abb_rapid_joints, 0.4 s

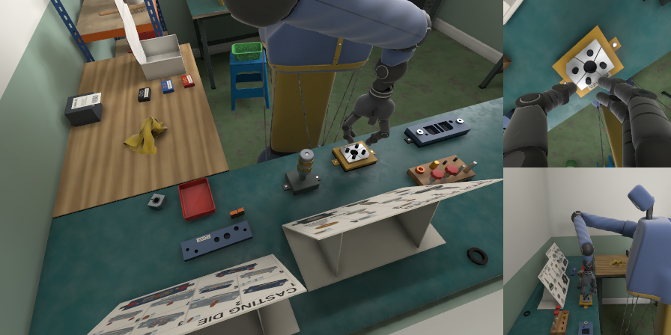R joints 104 2 -110 129 -67 -1 -31, 435 120 73, 1 0 -100, -41 -91 0, 35, tips 0 -30 177, 15 28 178, -15 28 178. Torso joints 696. Base. Camera 1044 -218 721, -60 -5 -80, -1 100 -5
MoveAbsJ [104.1,1.8,-110.0,128.9,-66.7,-1.3,-31.4], vmax, fine, tool0;
g_MoveTo 35.1;
Set_thumb [0.0,-29.9,176.9];
Set_index [15.2,27.8,178.2];
Set_middle [-15.2,27.7,178.1];
Set_torso [695.9];
Set_base [0.0,0.0,0.0];

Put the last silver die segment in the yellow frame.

MoveAbsJ [109.9,3.1,-104.6,131.4,-67.6,5.9,-28.9], vmax, fine, tool0;
g_MoveTo 79.6;
Set_thumb [0.0,-52.0,176.9];
Set_index [15.2,50.4,178.3];
Set_middle [-15.2,50.3,178.2];
